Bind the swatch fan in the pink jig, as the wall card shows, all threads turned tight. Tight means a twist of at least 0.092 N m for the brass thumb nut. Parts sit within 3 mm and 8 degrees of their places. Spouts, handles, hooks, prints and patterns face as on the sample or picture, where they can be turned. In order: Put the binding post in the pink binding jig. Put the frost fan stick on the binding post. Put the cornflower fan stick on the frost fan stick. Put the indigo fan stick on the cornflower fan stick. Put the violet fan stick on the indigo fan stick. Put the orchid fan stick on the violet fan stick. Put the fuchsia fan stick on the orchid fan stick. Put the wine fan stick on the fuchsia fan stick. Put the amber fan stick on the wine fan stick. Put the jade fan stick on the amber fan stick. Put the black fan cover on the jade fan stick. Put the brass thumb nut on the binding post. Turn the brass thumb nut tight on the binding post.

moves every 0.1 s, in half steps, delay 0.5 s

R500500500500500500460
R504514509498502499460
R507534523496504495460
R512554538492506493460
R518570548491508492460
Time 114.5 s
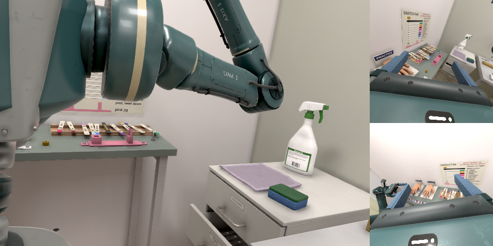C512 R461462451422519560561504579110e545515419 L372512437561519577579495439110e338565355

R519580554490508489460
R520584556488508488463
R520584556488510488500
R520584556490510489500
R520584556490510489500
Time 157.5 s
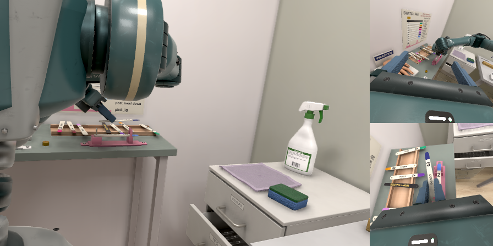C512 R447559491560567545560500420014e489511453 L372512437561519577579495439110e338565355

R500502500
hold
hold
hold
hold
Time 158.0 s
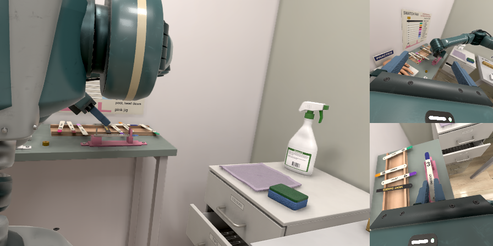C512 R445561487567567533544500410014e480506453 L372512437561519577579495439110e338565355

R502504501
R505508503e504494500
R506508501e502488501
R503506502e504488500
R502502501e497492501
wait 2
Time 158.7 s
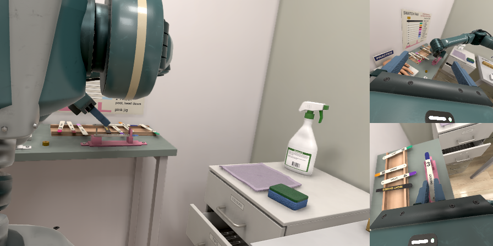C512 R445562487567567533544500410014e480506453 L372512437561519577579495439110e339565355

R500502500
hold
hold
hold
R500502500
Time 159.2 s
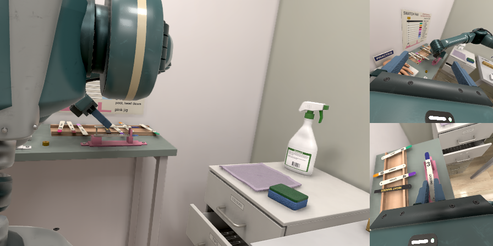C512 R447563487567567533544500410014e480503454 L372512437561519577579495439110e338565355

R499504502500498500500
R499506502e497492501
R499508502e490486501
R499508502e496488500
R500510500e496492500
R500510500e496492500
R499506502e496490500
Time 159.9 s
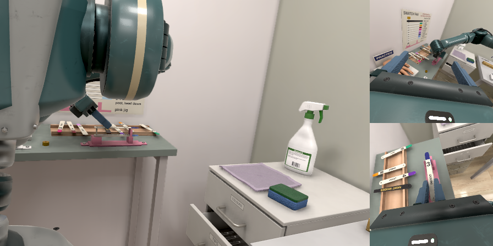C512 R446564488566567533545500411014e480504454 L372512437561519577579495439110e338565355

R498506499e496494500
R498506499
R500506500
R500510500
R500510500
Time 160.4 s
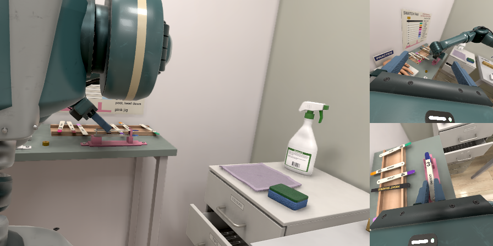C512 R446566488566567533545500411014e478501454 L372512437561519577579495439110e338565355

R500510500
R502508501
hold
R500500500
hold
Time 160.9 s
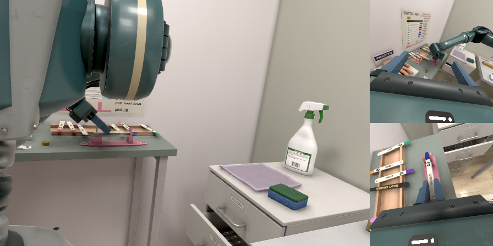C512 R446568488566567533545500411014e477501454 L372512437561519577579495439110e338565355

hold
hold
hold
hold
R500500500500500500510
R500500500500500500507
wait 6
R501490503500498500500
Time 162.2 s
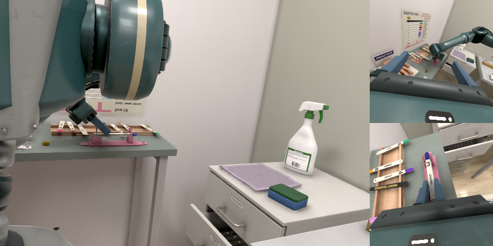C512 R446569488566567533545500411014e477502454 L372512437561519577579495439110e338565355

R500464507500490500500
R501442514500480500500e516446500
R499444521502470501500e524438498
R501456526500466500500e533450496
R501470529500464500500e533466496
R501480529500462500500
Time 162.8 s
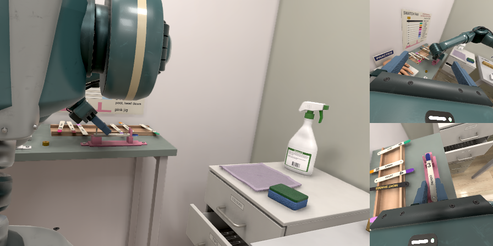C512 R446568488566567534546500411021e477501454 L372512437561519577579495439110e338565355

R500488528500462500500
R501492529500462500500
R500496531502462501500
R500498531502462501500
R499500529500464500500
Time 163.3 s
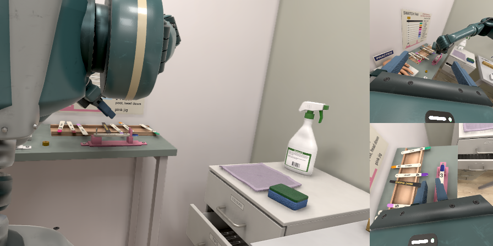C512 R446556494553567552570500429021e484489453 L372512437561519577579495439110e338565355

R500504528500464500500
R501506529500462500500e539494489
R501506529502462501500e540492487
R500506528502462501500
R500508528500462500500
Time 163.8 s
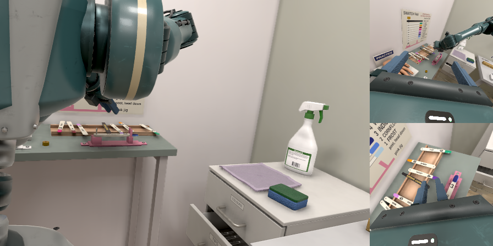C512 R446554502531567567591500458021e495485452 L372512437561519577579495439110e338565355

R500510531500462500500
R501512529500462500500e540520487
R501514526500464500500e540528487
R500516528502464501500
R500522528502462501500e531528488
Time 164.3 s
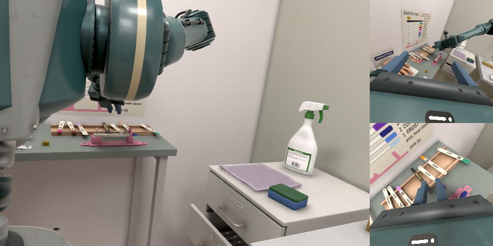C512 R446556509506567574600500492021e505484449 L372512437561519577579495439110e338565355

R501528526500462500500e521526492
R501534526500464500500e512524496
R500532523500468500500e505522499
R501526514502478501500e499514502
R500516507502488501500e496506502
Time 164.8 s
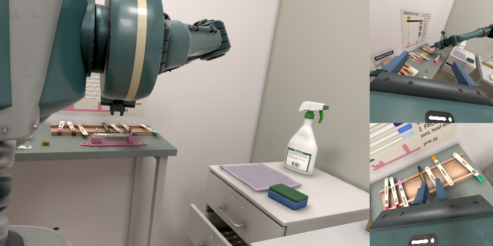C512 R446560517481567572596500526021e515489446 L372512437561519577579495439110e338565355

hold
R499500502
hold
hold
hold
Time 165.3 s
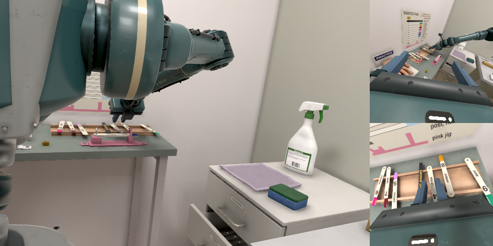C512 R446568522462566564586500551021e518495445 L372512437561519577579495439110e339565355

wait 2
R490504517
R478510536
R472520544e453520523
R473526542
R481526528
R492520514
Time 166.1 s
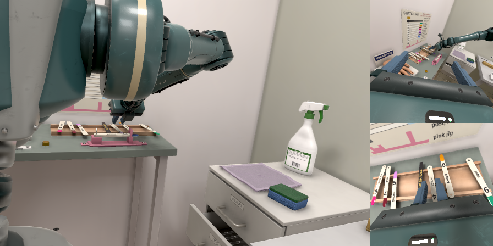C512 R446568523461566564585500552021e518495445 L372512437561519577579495439110e338565355

R498512503
hold
hold
R502500501497498501488
hold
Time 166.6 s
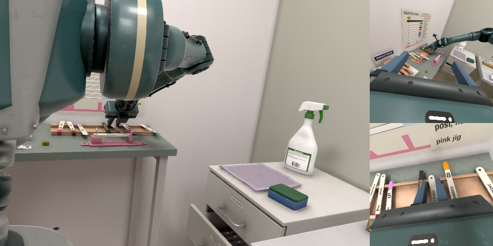C512 R439574532461567564585500552021e506499450 L372512437561519577579495439110e338565355

R500498500500500500500
hold
hold
R500500500500500500494
hold
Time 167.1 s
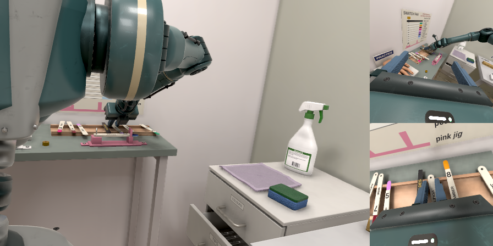C512 R439574533461567563585500553016e505500450 L372512437561519577579495439110e338565355

hold
R500474496500492500500e514486497
R500450488500482500500e527470490 Le500498500
R499442478500472500500e534468486
R499450471500468500500e540488484
R499458467500466500500e551514477
R499468462500462500500e548528478
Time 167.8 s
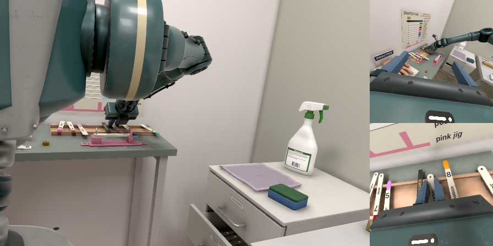C512 R439574532461567563585500553015e505500450 L372512437561519577579495439110e338565355

R500476461500462500500
R498482457502462501500
R499488455502462501500
R501492456500462500500
R501494456500462500500
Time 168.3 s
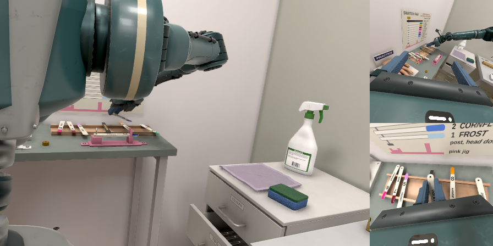C512 R440561526446567551568500573015e515496446 L372512437561519577579495439110e338565355

R502498457500462500500
R502500457502462501500
R501500456501462503500
R502502454500464500500
R502504454500464500500
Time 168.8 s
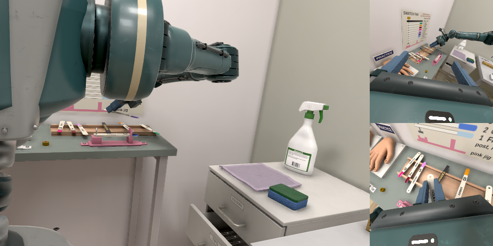C512 R440557514432567529539500592015e523503442 L372512437561519577579495439110e338565355

R501506456500464500500
R502510457500464500500
R502510457500464500500
R501514456500464500500
R502518457500464500500
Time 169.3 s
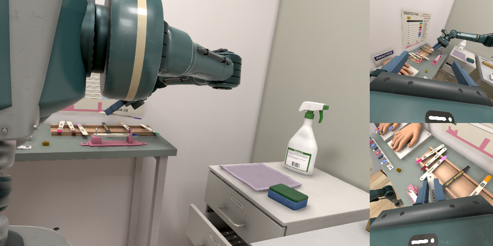C512 R440557502425566505506500600015e525506440 L372512437561519577579495439110e338565355

R503522460500466500500
R501518471500474500500
R500514481500484500500
R501508491500492500500
hold
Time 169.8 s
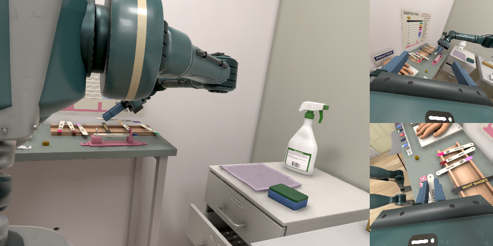C512 R441560491428566480473500596015e523509441 L372512437561519577579495439110e338565355

hold
hold
hold
hold
hold
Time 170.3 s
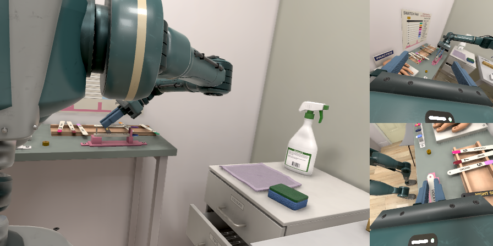C512 R442564485432566467456500590015e521511442 L372512437561519577579495439110e338565355

R503502502501502498500
R505502503500502496500
hold
hold
hold
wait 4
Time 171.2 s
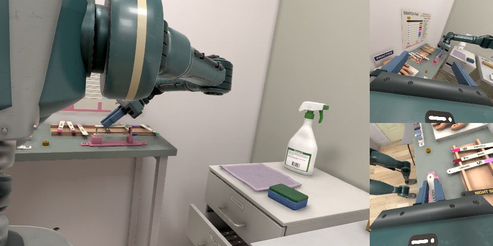C512 R442564485434568468457500590015e521511442 L372512437561519577579495439110e338565355

R500502500
R499504497500502500500
R498506496
R498510499
R500510500e500494500
R500510500e500494500
R500508500e497502501
R500510500
R500508500
R500506500
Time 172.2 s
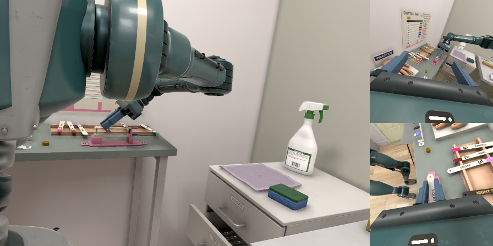C512 R442565485433568469458500591015e521511442 L372512437561519577579495439110e338565355

R500506500
R500510500
R500510500
hold
R500500500
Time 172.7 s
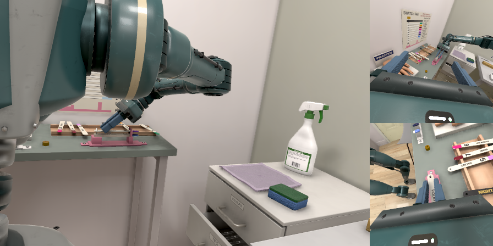C512 R442568485433568469458500591015e520511442 L372512437561519577579495439110e339565354

hold
hold
hold
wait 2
R500500500500500500510
R500500500500500500507
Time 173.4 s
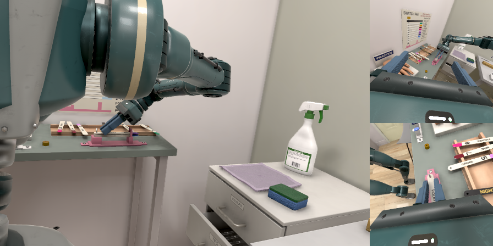C512 R442569485433568469458500591015e520512442 L372512437561519577579495439110e339565355

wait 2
R500492500501502498500
R496466502501508498500
R492442505501518498500
R489440507501528498500
R486454508501534498500
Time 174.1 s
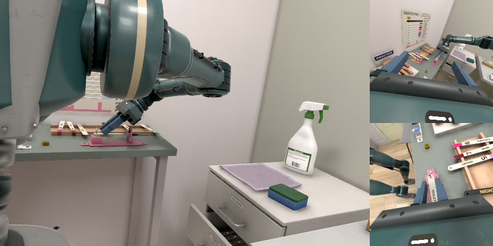C512 R442569485433568469458500591022e520512442 L372512437561519577579495439110e338565355

R485470510500536496500
R484478511500536496500
R484488511499538497500
R485494510499538497500
R485498510500538496500
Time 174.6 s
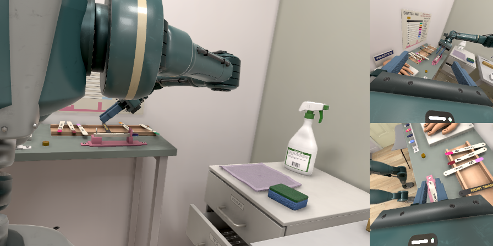C512 R440558486430569480473500596022e525508440 L372512437561519577579495439110e338565355

R484502511500538496500
R484504511498538496500
R484506511498538496500e493476508
R484508511498538496500e484474511
R486508512498538496500
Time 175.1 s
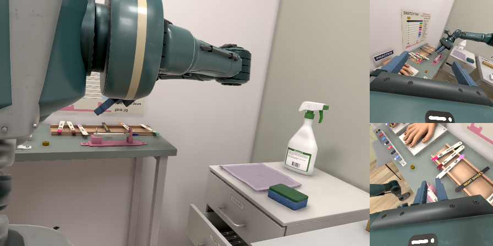C512 R436554489430571505507500600022e530503437 L372512437561519577579495439110e338565355

R487510511498538496500
R487512511498538496500
R486516512498540496500
R486520512498540496500
R487524511498538496500
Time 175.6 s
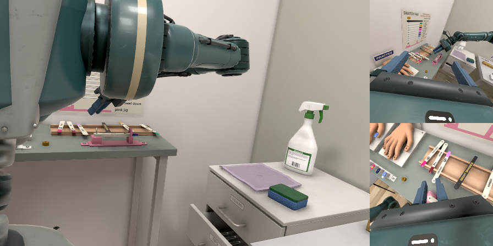C512 R431555491438574528541500591022e528498438 L372512437561519577579495439110e339565355

R487528511497538498500
R487536511497536498500
R488538509498532499500
R492530505498524499500
R498520503498514499500
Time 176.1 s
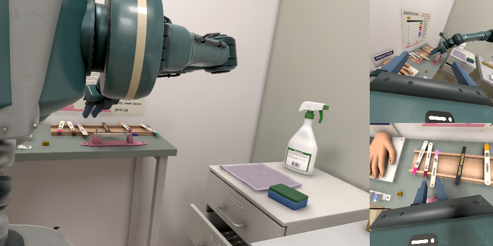C512 R427560494454576545570500572022e521497443 L372512437561519577579495439110e338565355

hold
hold
hold
hold
hold
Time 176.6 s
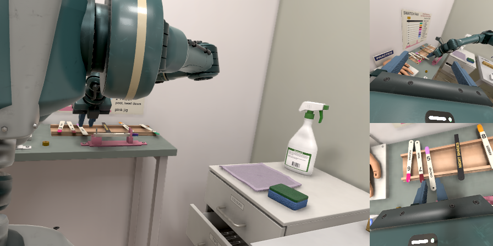C512 R424568496469578554586500550022e511503448 L372512437561519577579495439110e338565355

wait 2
R497516505
R494528510
R496530507
R498522503
hold
R498504499
hold
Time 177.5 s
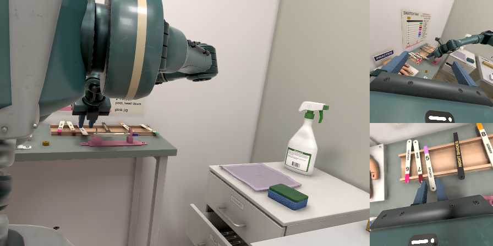C512 R424570497469578554587500550022e510504448 L372512437561519577579495439110e338565355

R501500498500500500488
hold
hold
hold
R499500502500500500493
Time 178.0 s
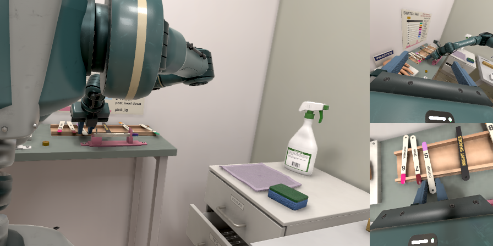C512 R423574498469578554587500550022e509507449 L372512437561519577579495439110e338565355

hold
hold
hold
R504474498500510500500e499486502
R505450496500520500500e498474503
R508442495500528500500e495476504
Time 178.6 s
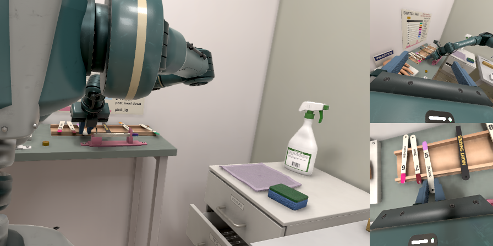C512 R423574498469578554587500550015e509507449 L372512437561519577579495439110e338565355

R510452495500532500500e490482505
R513460494500536500500e484484507
R514468492500536500500
R512476491500536500500
R513484489500536500500
